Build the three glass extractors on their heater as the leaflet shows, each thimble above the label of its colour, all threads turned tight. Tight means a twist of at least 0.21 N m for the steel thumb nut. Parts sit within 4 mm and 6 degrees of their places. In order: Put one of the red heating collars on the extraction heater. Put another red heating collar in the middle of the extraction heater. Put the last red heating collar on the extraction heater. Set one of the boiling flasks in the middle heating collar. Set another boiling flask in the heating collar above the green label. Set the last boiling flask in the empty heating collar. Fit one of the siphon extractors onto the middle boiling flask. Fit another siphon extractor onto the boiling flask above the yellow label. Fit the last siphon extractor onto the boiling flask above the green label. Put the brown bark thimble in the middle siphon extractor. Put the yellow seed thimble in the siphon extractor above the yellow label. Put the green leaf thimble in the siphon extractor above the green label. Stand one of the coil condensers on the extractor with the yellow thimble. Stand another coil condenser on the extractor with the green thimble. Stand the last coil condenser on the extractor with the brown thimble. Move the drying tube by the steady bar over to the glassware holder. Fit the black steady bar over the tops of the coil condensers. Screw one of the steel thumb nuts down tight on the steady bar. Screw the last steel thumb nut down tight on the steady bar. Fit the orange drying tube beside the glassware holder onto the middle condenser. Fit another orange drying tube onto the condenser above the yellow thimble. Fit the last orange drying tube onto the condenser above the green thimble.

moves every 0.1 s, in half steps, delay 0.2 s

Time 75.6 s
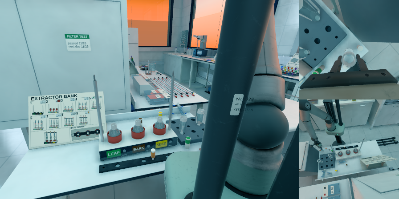C521 R601614426507599516592500460040e584472387

R499470501500500500490
R499452499
R496442499500498500500
R484430493500494500500
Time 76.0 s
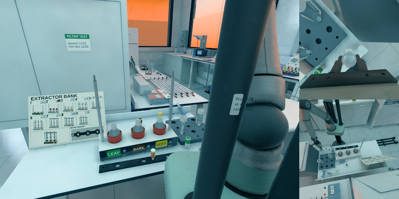C521 R601611426507599516592500460041e583470385

R463416483500486500500
R439410473500478500500
R422416470500472500500
R408426473500466500500
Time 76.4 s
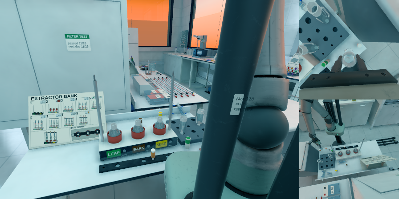C521 R596596424506598516594500465041e576461370

R400434482499460501500
R393440491499456501500
R385448501500454500500
R381456511500452500500
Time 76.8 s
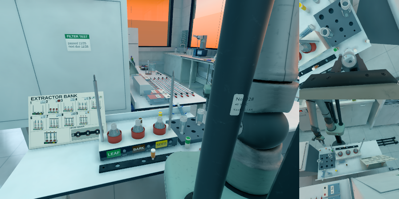C521 R577579418502598517600500490041e570454347

R381462517499450501500
R378468523499448501500
R378470523500448500500
R378472523501448501500
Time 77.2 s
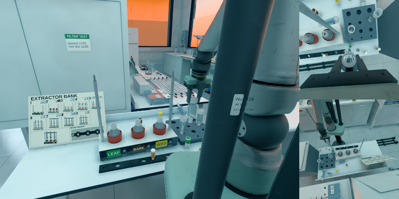C521 R552568420496599516597500526041e568454341

R378476523501448501500
R378480523499450501500
R378486520499448501500
R380496515501448501500
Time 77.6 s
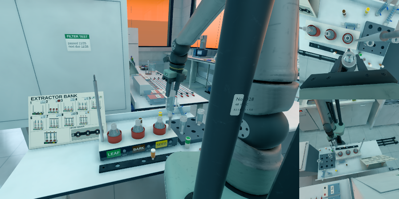C521 R525562425490599514579499562041e564455348

R383508510501448501500
R395522506500454500500
R419534504500464500500
R448536501501476501500
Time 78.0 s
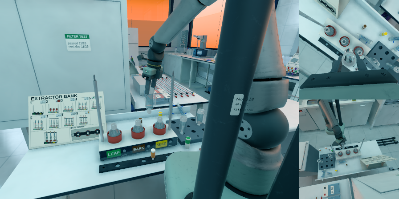C521 R498561428485599508548500588041e555459361

R475530500501488501500
R492518500
hold
hold
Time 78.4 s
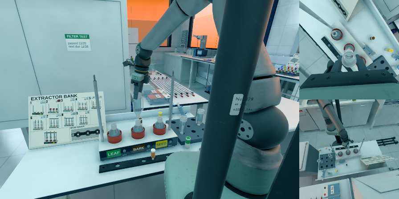C521 R485569429484599505529500596041e549464371

R501500499
hold
hold
hold
R500500500500498500500
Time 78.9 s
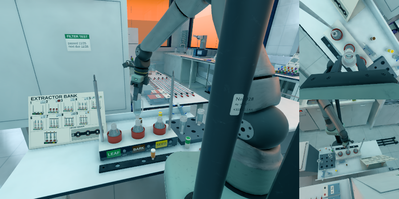C521 R485569429484599505530500595041e549464371

R501504499500496500500
R503506500500494500500
R503506500500494500500
R501506499
R501508499
